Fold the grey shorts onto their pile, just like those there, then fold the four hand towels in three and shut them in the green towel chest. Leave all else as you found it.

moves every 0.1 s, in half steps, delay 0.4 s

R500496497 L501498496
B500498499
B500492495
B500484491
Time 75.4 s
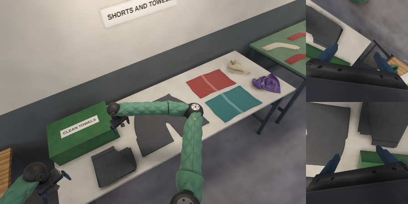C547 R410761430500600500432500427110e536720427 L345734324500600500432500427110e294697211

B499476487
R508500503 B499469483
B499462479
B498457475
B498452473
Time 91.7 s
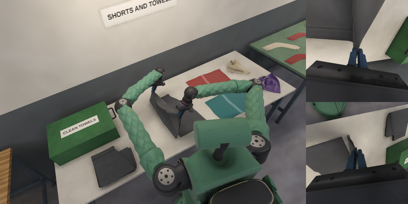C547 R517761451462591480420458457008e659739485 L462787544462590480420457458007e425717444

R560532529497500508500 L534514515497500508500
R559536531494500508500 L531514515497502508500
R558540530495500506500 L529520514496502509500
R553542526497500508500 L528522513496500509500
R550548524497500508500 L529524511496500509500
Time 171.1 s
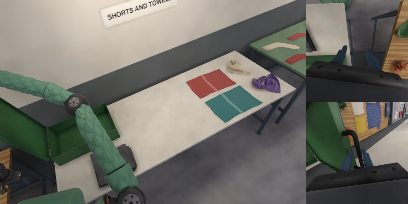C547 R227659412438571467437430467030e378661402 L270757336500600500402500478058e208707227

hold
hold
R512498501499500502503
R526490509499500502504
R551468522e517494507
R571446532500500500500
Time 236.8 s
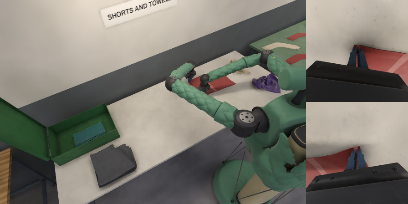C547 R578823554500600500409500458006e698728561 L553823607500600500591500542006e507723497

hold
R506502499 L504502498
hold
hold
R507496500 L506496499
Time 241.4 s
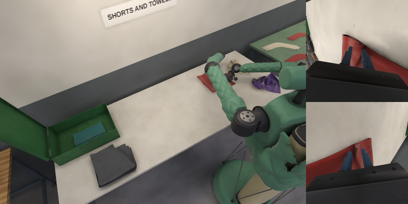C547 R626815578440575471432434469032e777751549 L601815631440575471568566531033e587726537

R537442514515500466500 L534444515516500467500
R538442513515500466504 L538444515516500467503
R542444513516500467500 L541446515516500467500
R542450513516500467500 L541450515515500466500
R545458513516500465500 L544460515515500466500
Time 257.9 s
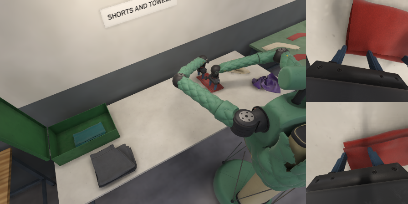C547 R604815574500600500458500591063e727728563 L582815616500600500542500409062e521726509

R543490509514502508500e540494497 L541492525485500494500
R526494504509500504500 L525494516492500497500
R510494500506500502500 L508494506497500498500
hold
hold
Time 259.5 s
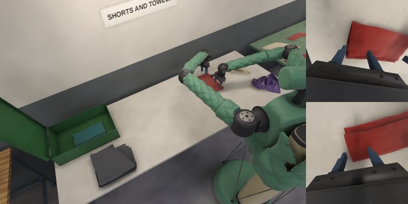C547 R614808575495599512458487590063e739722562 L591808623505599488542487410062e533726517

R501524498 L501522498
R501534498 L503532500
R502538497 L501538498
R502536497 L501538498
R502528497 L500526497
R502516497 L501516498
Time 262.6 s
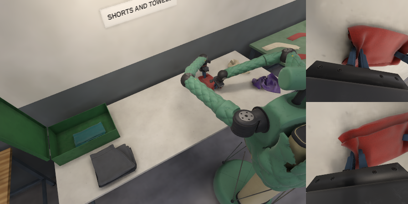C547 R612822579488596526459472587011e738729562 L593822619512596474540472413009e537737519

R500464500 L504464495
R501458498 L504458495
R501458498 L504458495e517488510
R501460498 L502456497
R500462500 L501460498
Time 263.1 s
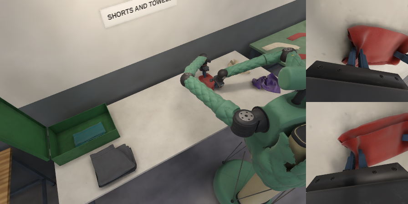C547 R611818579488596525459472587011e739727562 L593818618512596474540472413009e536735519

R500470500 L500470497
R500480500 L501480496
R501490498 L502490497
hold
hold
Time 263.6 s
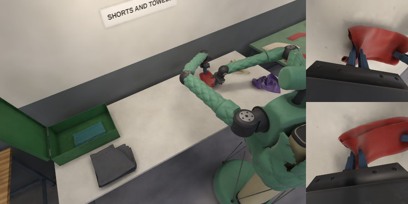C547 R611809580488596525459472587011e740722562 L593809618512596474540472413009e534730518

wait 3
R500496497 L500496497
hold
L501496496
hold
hold
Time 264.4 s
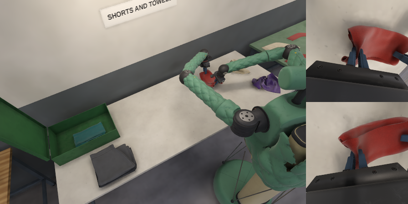C547 R611808580488596525459472587011e740722562 L593808618512596474540472413009e534729518

R500492500502496501500 L497492498500496500500
R500486503502490501500 L488484496500490500500
R501474508500482500500 L476472495500480500500
R502464514500472500500 L466464493500472500500
R503460517500468500500 L461460492498468499500
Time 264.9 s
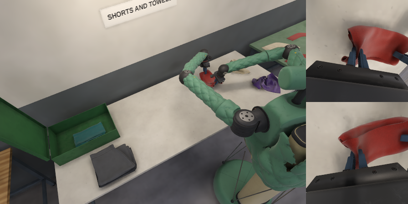C547 R611808580488596525459472587011e740722562 L593808618512596474540472413009e534729518

R501460518502468501500 L463460490498466499500
R498460520500466500500 L463460490499466502500
R498460520500466500500 L464460489499466502500
R499460522500466500500 L465460487500466500500
R498460523500468500500e497496500 L468460486500466500500
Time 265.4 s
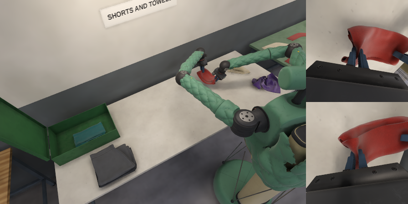C547 R611799584482596522439471574010e744717561 L584799616518596478561471426009e525725512

R495458524500466500500e492496501 L468458486500466500500
R495460524502466501500e489498502 L469460485500468500500
R494462525502468501500 L472460484500468500500
R493460527500468500500 L472458484499466502500
R491462526500468500500 L476460482499466502500e485486484
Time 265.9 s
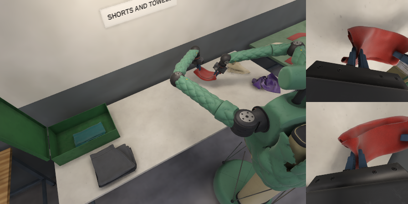C547 R610789590476596515419472552010e746714561 L574789613524596484580471448009e514720504

R491462526502468501500 L476460482500468500500e485486484
R488460526502466501500 L476460482500468500500e486486485
R486460527500466500500 L477460481499466502500
R486460527501466498500 L479460482499466502500
R486462527502468501500 L481460481500468500500
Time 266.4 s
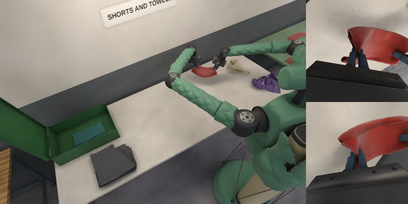C547 R607780597473596508409472529010e745712561 L567780609527596491591471471009e507716496

R490472520502476501500 L488470486500476500500
R495482511500486500500 L494482491500486500500
R499488504 L499490494
L502494497
R504498498502498501500 L504494498499498502500
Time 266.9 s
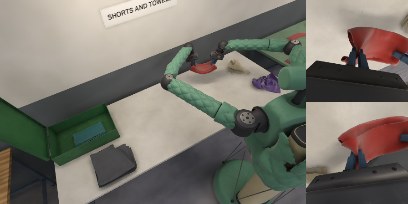C547 R603770605471596500404471500010e738712562 L560770605529596500596471500009e499710486

hold
R502496497
L501498498
hold
R503496500
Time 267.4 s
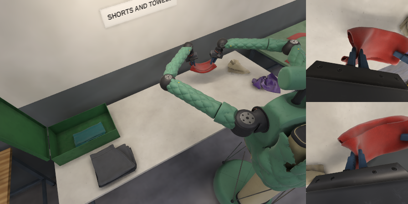C547 R602769606471596499404471498010e737712562 L560769604528596500596472503009e498709485

L503496500
L503496500502498501500
R504496498
L502496497500498500500
hold
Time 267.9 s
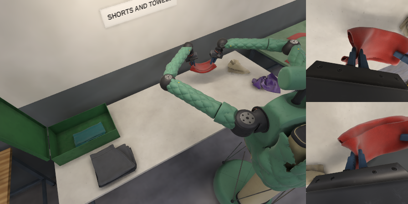C547 R602769606471596499404471498010e737712562 L560769604528596500596472503009e498709486

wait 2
B500503501
B500507502
B500511503
R500496497501498498500 B500515505
B500518506
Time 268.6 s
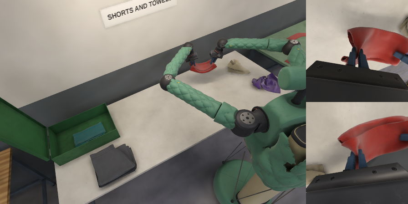C547 R602769606471596499404471498010e737712562 L560769604528596501596472503009e497709485

B499521506
B499526508
B499529509
B499532510
B499535512
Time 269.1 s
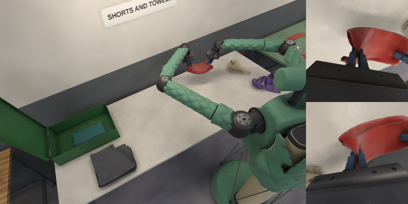C547 R591769603472596499404472496010e725711561 L549770601528596501596472504009e487709480

R501498498 B499539513
B499540513
B499544514
B499547515
B499549515
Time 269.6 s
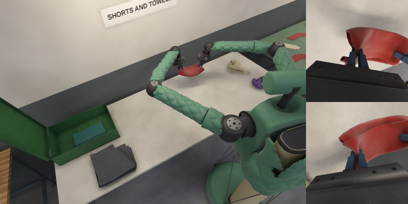C547 R567769596472596497404472492010e701711559 L525769592528596502596472508009e467709468

B499551516
B499552517
B498555518
B498556517
B498558518
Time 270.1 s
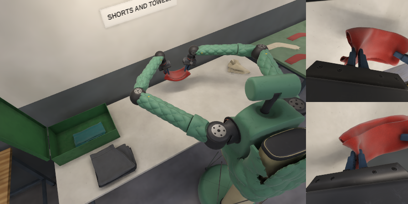C547 R536769585472596496405472488010e674711555 L494769579528596504595472513009e444709454

B498558519
B498560519
B499559519
B499561520
L504496501 B498562520
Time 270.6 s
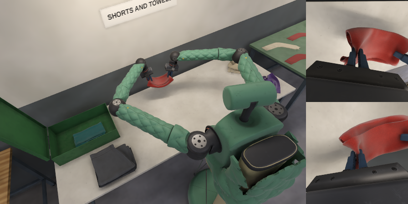C547 R491769567472596494406472481010e627711546 L449769558527596506594472520009e405709427

B498560519
B498559519
B498560519
B498560519
B498558518
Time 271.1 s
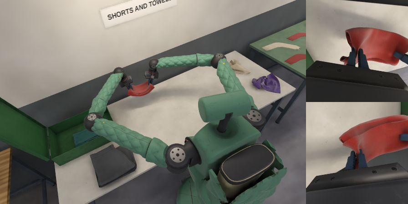C547 R447769545473596492408472474010e584711534 L406770533527596508592472526009e373709400

B498557518
B499554517
B499552517
B498552517
B498549515
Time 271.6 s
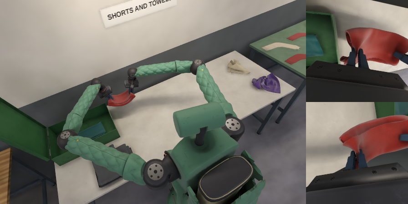C547 R406769521474596490410472467010e544711520 L367770506527596510590472533009e342709371

B499546515
B499545515
B499542513
B499538511
B499535511
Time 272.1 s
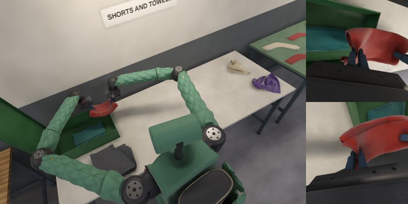C547 R372769498474596489412472462010e511711506 L334770481526596511588472538009e318709344

B499533511
B499529509
B500526508
B500522507
B500519506
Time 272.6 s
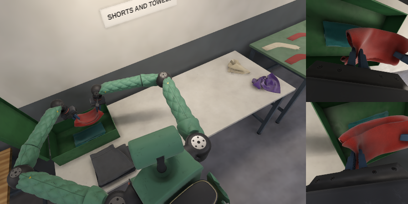C547 R347769479475596488414472458010e487711493 L310770460525596513586472542009e301709324

B500515505
B500512504
B499508502
B499504501
hold
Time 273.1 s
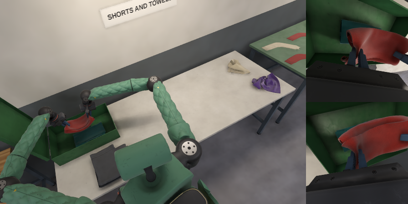C547 R333769467475596487415472456010e473711486 L296770447525596513585472545009e292709312

hold
hold
hold
hold
hold
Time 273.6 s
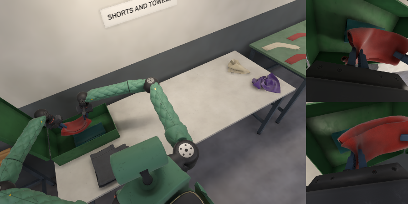C547 R330769464475596487415472455010e471711484 L293769443525596513585472545009e290709309

hold
hold
R504498501 L504498501
R504506501 L504506501
R506520502 L506518502
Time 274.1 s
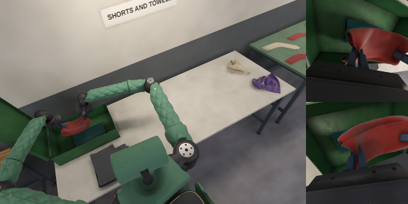C547 R330769464475596487415472455010e470711484 L293770443525596513585472545009e290709309

R509540504 L509540504
R513556509 L511558508
R515564511 L512566511
R513568509 L512566511
R513564509502500501500 L513564509
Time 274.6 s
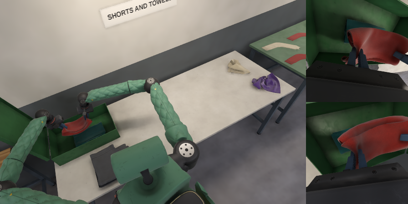C547 R331773464475596487415472455010e471714485 L293773444525596513585472545009e290711310

R514566508 L514564508500500500500
R514566508e492542497 L514566508e509536539
R511562508e486538495 L513560509
R510546507 L510548507
R509528504 L506530505
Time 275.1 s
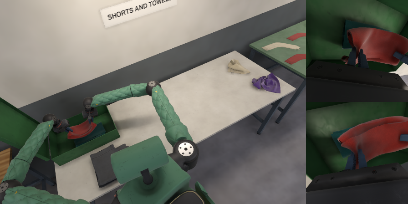C547 R333789467475596487415472455010e473722486 L296789447525596513585472545009e291718313

R506512502 L503512502
R504510498 L504508498
R503514500 L504514498
R503522500 L503522500
R503526500 L502526501
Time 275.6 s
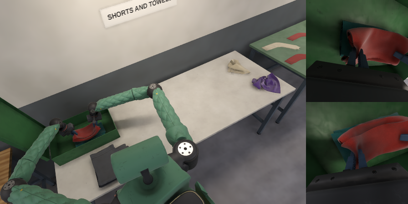C547 R335805469475596487415472455010e474729486 L298805449525596513585472545009e292725317

R503526500 L502526501
R503526500 L503526500
R503526500 L504524498
R501518498 L504518498
R503510500500500500510 L503508500502500501510
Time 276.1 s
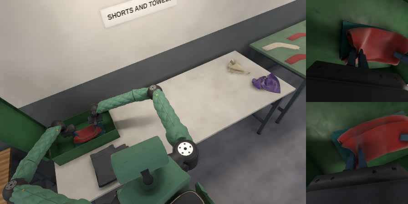C547 R335811469475596487415472455010e474733486 L298811449525596513585472545009e292728318

R507502500501500496504 L498502496499500504505
R512500504503500492517 L495498494495500506518
R512496504505498494500 L494496495494498508500
R514496505506498492519 L492496494495498511523
R514496505506500492500 L492496494496500509500
